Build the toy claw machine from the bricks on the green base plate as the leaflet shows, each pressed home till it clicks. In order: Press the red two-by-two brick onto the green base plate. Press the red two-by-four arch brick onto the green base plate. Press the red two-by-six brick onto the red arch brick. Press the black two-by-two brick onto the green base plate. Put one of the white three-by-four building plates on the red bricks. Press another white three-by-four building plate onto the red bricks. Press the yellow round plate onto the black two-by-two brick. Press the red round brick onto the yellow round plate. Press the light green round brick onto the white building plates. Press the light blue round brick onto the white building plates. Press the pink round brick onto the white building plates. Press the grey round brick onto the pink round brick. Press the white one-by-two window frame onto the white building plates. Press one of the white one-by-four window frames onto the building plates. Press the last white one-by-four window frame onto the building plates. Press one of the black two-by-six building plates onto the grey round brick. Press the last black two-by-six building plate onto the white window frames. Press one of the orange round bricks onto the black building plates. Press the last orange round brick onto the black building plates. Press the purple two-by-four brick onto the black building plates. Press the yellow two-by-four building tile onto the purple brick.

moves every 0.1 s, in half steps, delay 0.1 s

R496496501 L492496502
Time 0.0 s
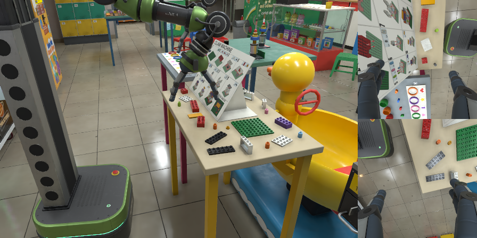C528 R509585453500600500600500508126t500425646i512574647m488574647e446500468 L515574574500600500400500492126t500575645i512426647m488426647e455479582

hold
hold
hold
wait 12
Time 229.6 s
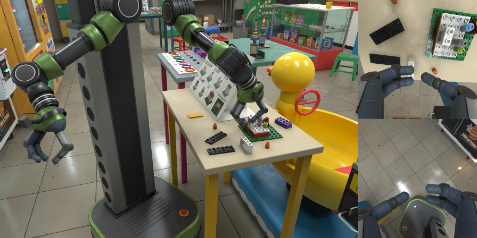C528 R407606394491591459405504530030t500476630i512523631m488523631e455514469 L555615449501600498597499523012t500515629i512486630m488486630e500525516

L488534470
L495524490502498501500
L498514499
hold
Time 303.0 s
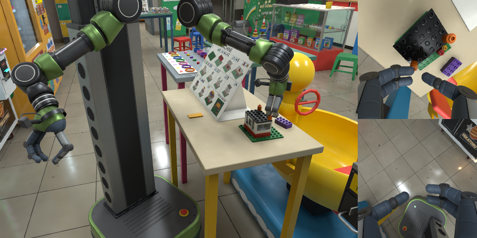C528 R407606394491591459405504530030t500476630i512523631m488523631e455514468 L583611467500600500555500584014t500516630i512486628m488485631e513524504

Li500497505
hold
Li500496506
Li500496506
Li500495507
hold
L499508504i500495507
L499502504i500494507
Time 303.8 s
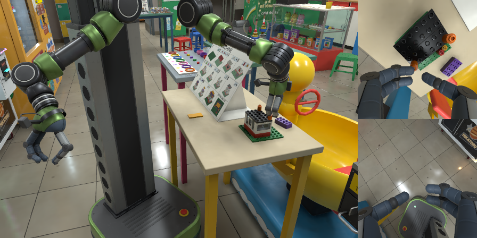C528 R407606394491591459405504530030t500476630i512523631m488523631e455514469 L583611467500600500555500584014t500516630i512486629m488485631e513524504

L499492504i500494507
L497484503i500493507
L499478504t500502500i500492505m500498500
L507470514497506501500i500493502
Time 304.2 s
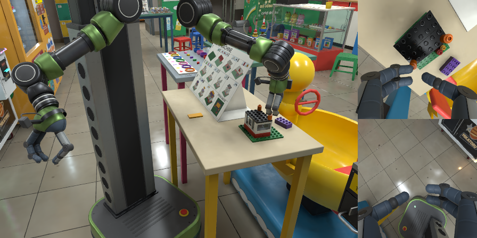C528 R408606394491591459405504530030t500476630i512523631m488523631e455514469 L584609467500600500555500584017t500517630i512480636m488484631e512524505

L521468530497514501500i500500497
L544490558496532500500i500503495
L563522581498548499500i500504496
L576556590501560496500
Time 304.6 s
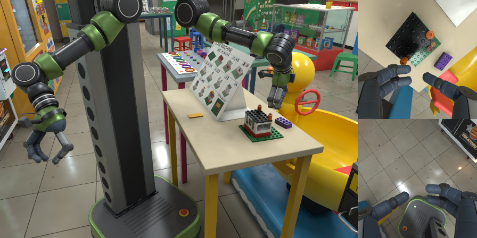C528 R407606393491591459405504530030t500476630i512523631m488523631e455514468 L589606473499600498565502576019t500518630i512481632m488483631e510525508

L575578588504562495500
L557582568504550495500
L534572544501534496500
L515550521501518498500
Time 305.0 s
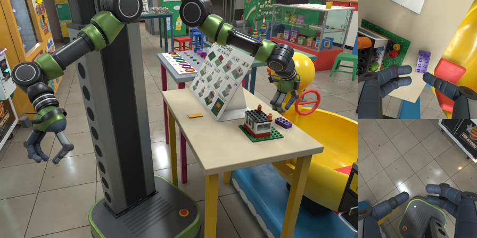C528 R408606394491591459405504530030t500476630i512523631m488523631e455514469 L601619487499600500586501551019t500518630i512482631m488483631e514524509

L503530508
L499514502
hold
hold
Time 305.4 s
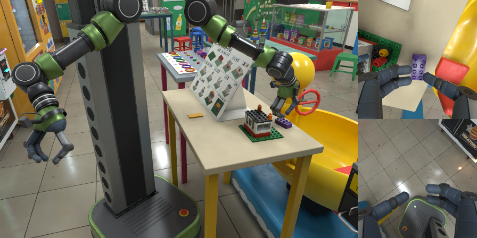C528 R408606394491591459405504530030t500476630i512523631m488523631e455514468 L602625489500600500589500546019t500518630i512482631m488483631e518523508

hold
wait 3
L498510499
L499522497
L499528497
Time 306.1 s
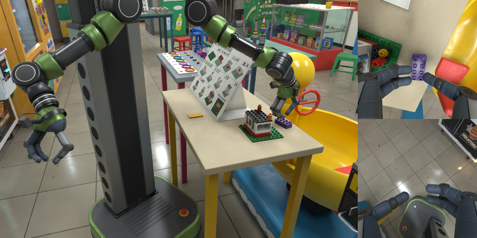C528 R408606394491591459405504530030t500476630i512523631m488523631e455514469 L602626489500600500589500546019t500518630i512482631m488483631e520523507

L501524498
L500514500
hold
hold
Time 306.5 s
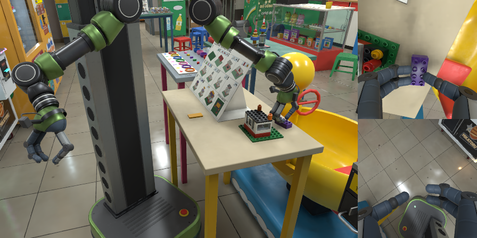C528 R408606394491591459405504530030t500476630i512523631m488523631e455514468 L602630488500600500589500546019t500518630i512482631m488483631e523522506

Lt500496500i500505500m500504500
Lt500495500m500505500
Lt500495500i500506500m500505500
Lt500499499i500501499m500501499
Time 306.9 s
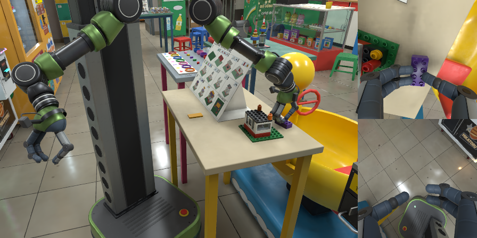C528 R407606394491591459405504530030t500476630i512523631m488523631e455514468 L602630488500600500589500546014t500516631i512485632m488485632e523522506

Lt500495496i500504497m500504497
Lt500491493i500507495m500507495
Lt500488492i500509495m500509495
hold
Lt500488493
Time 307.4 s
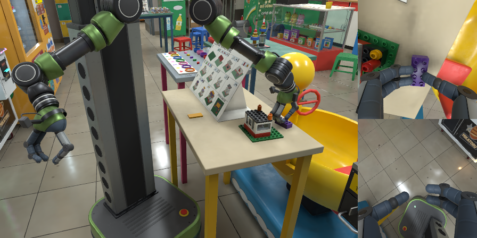C528 R408606394491591459405504530030t500476630i512523631m488523631e455514468 L602630488500600500589500546014t500516630i512485631m488485631e523522506

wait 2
L498492499
L498484499
L496468499
L493454495
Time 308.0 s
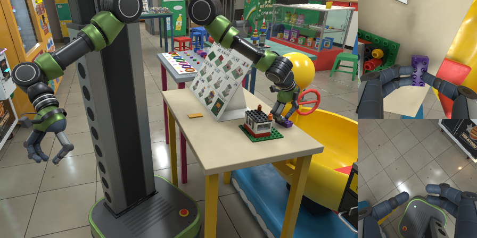C528 R408606394491591459405504530030t500476630i512523631m488523631e455514468 L603628488500600500589500546014t500516630i512485631m488485631e521523507

L481432477504504500500
L462414459506510500500
L438400450503514497500
L418394453500516496500
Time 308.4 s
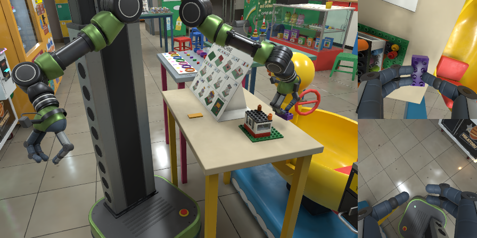C528 R408606394491591459405504530030t500476630i512523631m488523631e455514468 L597614482501600503591498542014t500516630i512485631m488485631e510525510

L395404461495522496500
L381422468494526500500
L386460479497528503500
L406494487498524506500
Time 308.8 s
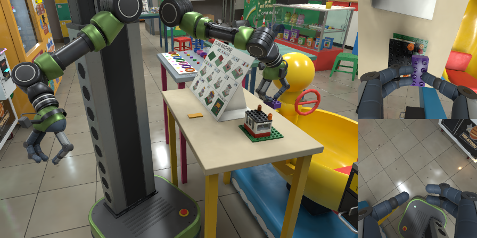C528 R407606394491591459405504530030t500476630i512523631m488523631e455514469 L578600476503600500596497529014t500516630i512485631m488485631e492525521

L442518494500516506500
L473524498
L492518499
hold
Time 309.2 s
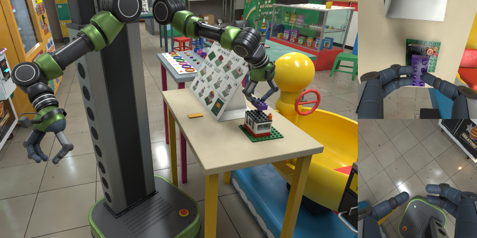C528 R407606394491591459405504530030t500476630i512523631m488523631e455514469 L571603475500600500598500522014t500516630i512485631m488485631e489524524

hold
hold
hold
L498500499
hold
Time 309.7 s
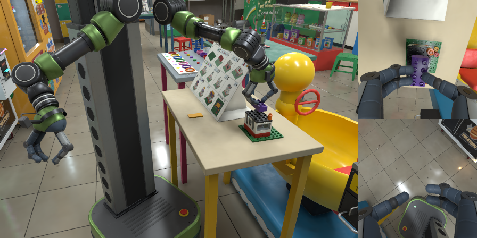C528 R407606394491591459405504530030t500476630i512523631m488523631e455514469 L571603475500600500598500522014t500516630i512485631m488485631e489524524

hold
hold
L500518500
L501534498
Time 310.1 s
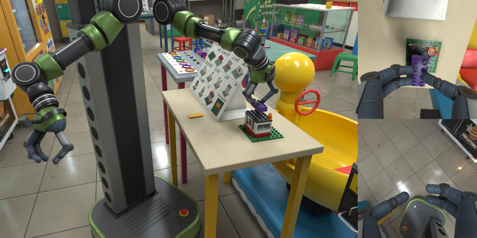C528 R407606394491591459405504530030t500476630i512523631m488523631e455514469 L571604475500600500598500522014t500516630i512485631m488485631e490524524

L501536498
L501524498
L500514500
L500510500
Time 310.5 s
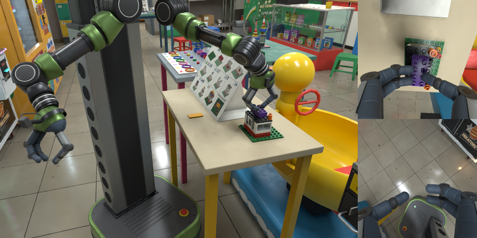C528 R407606394491591459405504530030t500476630i512523631m488523631e455514469 L571609475500600500598500522014t500516630i512485631m488485631e491524523

hold
hold
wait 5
L497500501500502500500
L497498503
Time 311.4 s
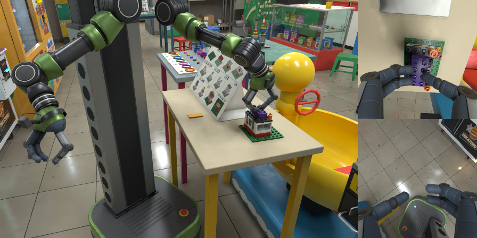C528 R407606394491591459405504530030t500476630i512523631m488523631e455514469 L571610475500600500598500522014t500516629i512485631m488485631e492524522

L497500503
L497504501
L497510501
L497516501
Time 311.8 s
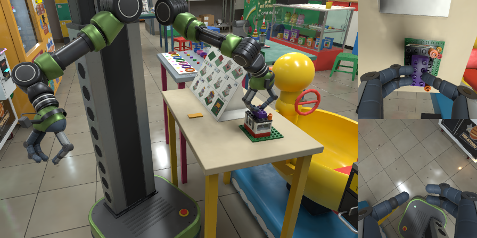C528 R407606394491591459405504530030t500476630i512523631m488523631e455514469 L571610475500600500598500521014t500516629i512485631m488485631e491524522

L497522501
L497528501
L497532501
L497534501
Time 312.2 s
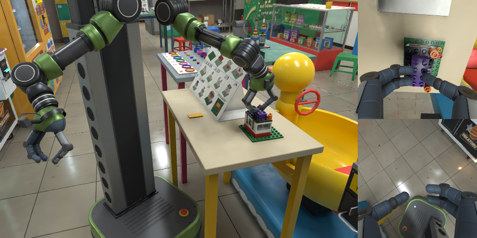C528 R407606394491591459405504530030t500476630i512523631m488523631e454514468 L571612475501600500598499521015t500516628i512484630m488484630e492524522

L497532501
hold
hold
hold
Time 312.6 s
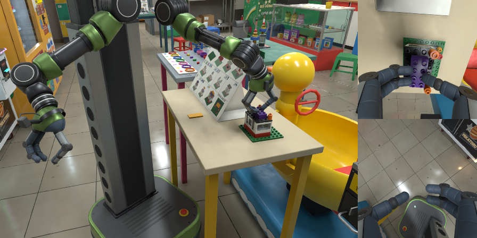C528 R407606394491591459405504530030t500476630i512523631m488523631e454514468 L572612475502600500598499521015t500516627i512484629m488484629e492525522

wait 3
L497522501t500494498i500505499m500505499
L499514502t500499500i500501500m500501500
L499506502t500501500i500499500m500499500
L499498502t500502500i500498500m500498500
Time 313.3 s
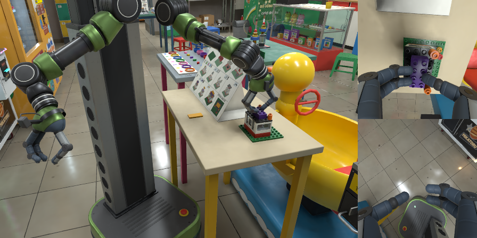C528 R407606394491591459405504530030t500476630i512523631m488523631e454514468 L572612475501600500598499521015t500516626i512484629m488484629e492525522

L499490502
L500484500
L498476499t500501501i500499501m500499501
L496470500t500504502i500497501m500496501
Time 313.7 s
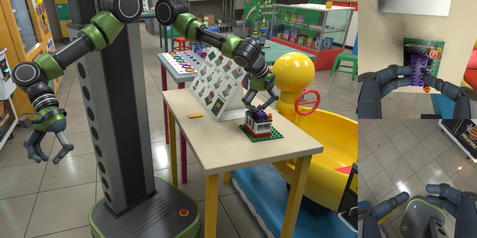C528 R408605394491591459405504530030t500476630i512523631m488523631e455514469 L572610475500600500598500521019t500518627i512482629m488482629e491525522

L481464503500496500500t500504502i500496501
L462464509500490500500t500504502
L429478517500480500500
L400496525498470499500
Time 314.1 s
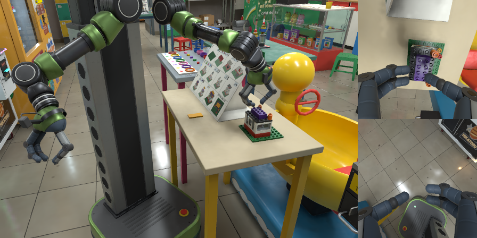C528 R408606394491591459405504530030t500476630i512523631m488523631e455514469 L566604476500600500596500527027t500522629i512478630m488478630e487523527

L374516536496460500500
L360528544493454502500
L357536558494450504500
L363542571494444504500
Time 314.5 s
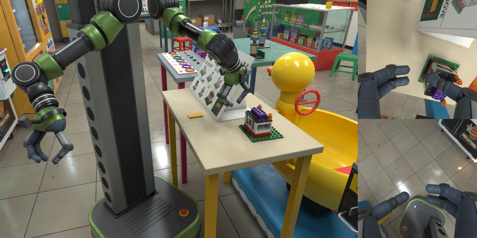C528 R407606394491591459405504530030t500476630i512523631m488523631e455514469 L542608483500600497586501551027t500523629i512478630m488478630e483519542

L377550589495434507500
L391554601497420507500
L412552603501402509500
L430546597503390508500
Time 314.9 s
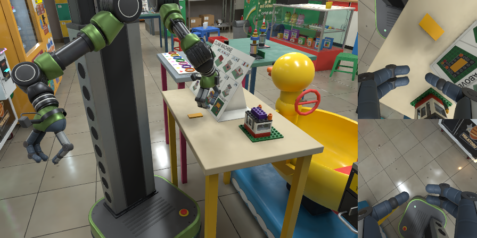C528 R407605394491591459405504530030t500476630i512523631m488523631e455514469 L523617500499600494554505584027t500523629i512478630m488478630e483514554

L446538582507388505500
L458534567507396503500
L470536548508416501500
L479538532508438501500
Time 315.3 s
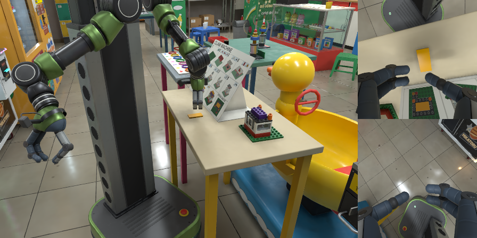C528 R407606394491591459405504530030t500476630i512523631m488523631e455514469 L515623512500600497499503600027t500523629i512478630m488478630e476514551

L487534516506464502500
L495526507502484501500
hold
hold
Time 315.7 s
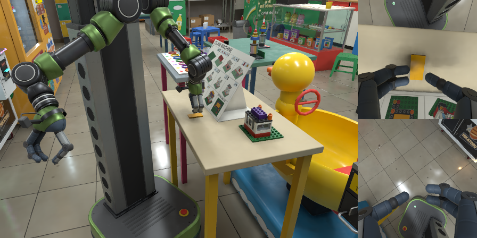C528 R407606394491591459405504530030t500476630i512523631m488523631e455514469 L513629515500600500477500597027t500523629i512478630m488478630e472516544

hold
hold
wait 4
L501510498
L502518494
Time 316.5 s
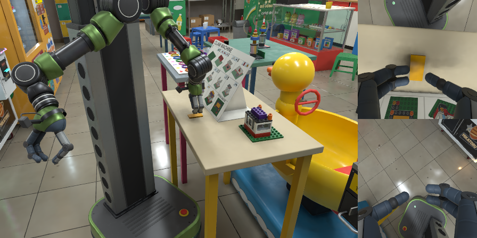C528 R407606394491591459405504530030t500476630i512523631m488523631e455514469 L513629515500600500477500597027t500523629i512478630m488478630e472516544

L502524494
L503526497
L500522500
L500518500
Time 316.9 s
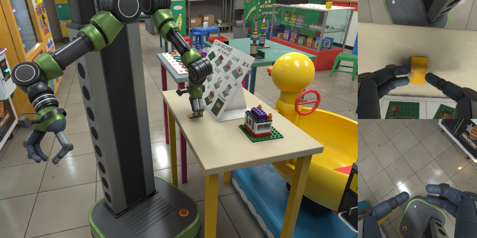C528 R407606394491591459405504530030t500476630i512523631m488523631e455514469 L514633514500600500478500597027t500523629i512478630m488478630e475517542

hold
hold
hold
Li500504500m500504500
hold
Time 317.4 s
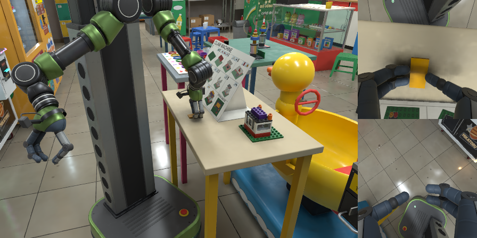C528 R407606394491591459405504530030t500476630i512523631m488523631e455514469 L514635514500600500477500597027t500523629i512478630m488478630e476518541

Li500504500m500504500
Li500504500m500504500
Lt500499500i500500501m500501500
Lt500496498i500501499m500501499
hold
Lt500496499i500502499m500502499
hold
